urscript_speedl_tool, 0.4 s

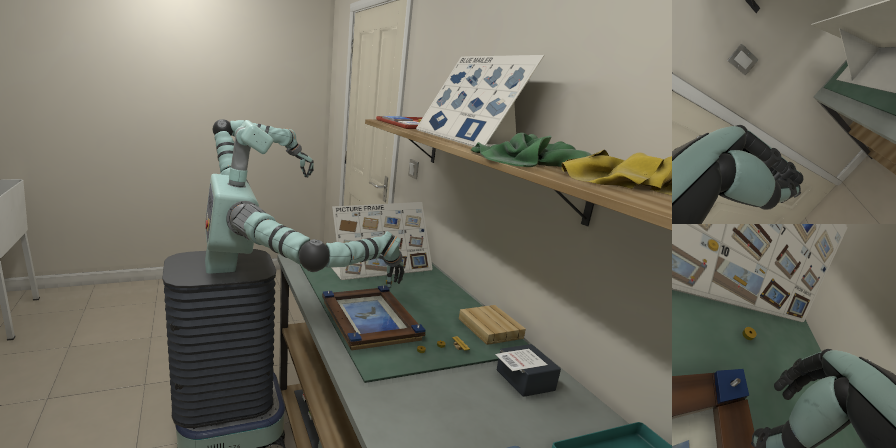R 246 713 1454, -1 100 -1, 60 1 80, 41, tips 13 11 105, 20 64 105, 5 65 105. L -116 479 2088, 1 100 0, -96 1 -27, 0, tips 12 -36 104, 20 -41 105, 6 -43 105. Base. Camera 1635, 2 33 95, 100 -5 0

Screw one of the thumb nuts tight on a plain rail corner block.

speedl(in_tool([0.118, 0.180, 0.014, -0.01, 0.00, -0.62]), a=5) # right
rq_move(155) # right
set_thumb([0.000, 0.005, -0.001]) # right
set_index([0.000, -0.005, 0.000]) # right
set_middle([0.000, -0.006, -0.001]) # right
speedl(in_tool([-0.001, 0.000, 0.000, 0.00, 0.00, 0.00]), a=5) # left
rq_move(255) # left
set_thumb([0.000, 0.000, 0.000]) # left
set_index([0.000, 0.000, 0.000]) # left
set_middle([0.000, 0.000, 0.000]) # left
set_base([0.000, 0.000, 0.000])
